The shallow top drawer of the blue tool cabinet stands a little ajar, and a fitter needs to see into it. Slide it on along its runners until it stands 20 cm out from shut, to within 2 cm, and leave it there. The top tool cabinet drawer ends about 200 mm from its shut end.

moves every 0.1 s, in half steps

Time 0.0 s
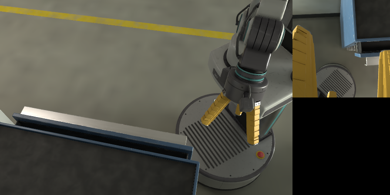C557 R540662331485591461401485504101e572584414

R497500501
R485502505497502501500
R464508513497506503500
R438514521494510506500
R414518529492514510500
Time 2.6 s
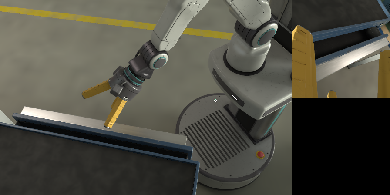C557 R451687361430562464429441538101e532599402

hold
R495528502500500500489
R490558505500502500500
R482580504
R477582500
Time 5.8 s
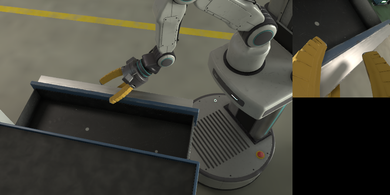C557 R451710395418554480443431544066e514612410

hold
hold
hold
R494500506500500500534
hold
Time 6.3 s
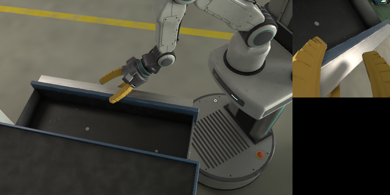C557 R451711395418554481443431544066e514612410

hold
hold
hold
R499500502500500500500
hold
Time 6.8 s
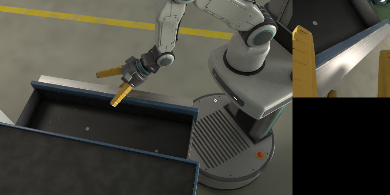C557 R450711396418554481444430544100e513612410

hold
R501494504
R502482513500502500500
R501466528500506500500
R500446542500508500500
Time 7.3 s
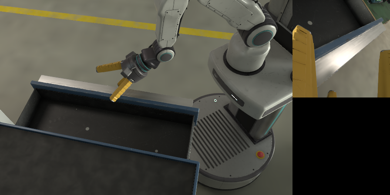C557 R451705400418554484445430546101e516609412

R499432552500512500500
R499426557500512500500
R499432552500512500500
R499450540500508500500
R499468527500506500500
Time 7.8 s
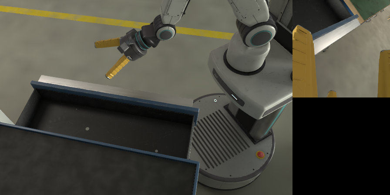C557 R451689412416554491449430551101e530597420

hold
R498496506
hold
hold
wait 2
R501500498
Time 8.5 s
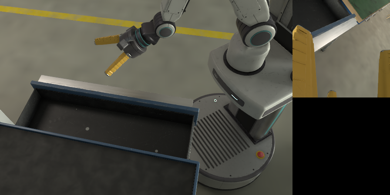C557 R451688413416554492450430551101e531596421

R501500496
hold
hold
hold
hold
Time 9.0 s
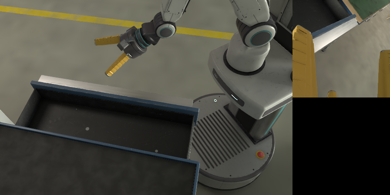C557 R451688412416554492450430551101e532596420

hold
hold
hold
hold
hold
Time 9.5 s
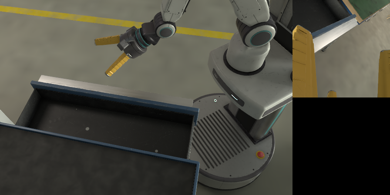C557 R451688412416554492450430551101e532596420

done
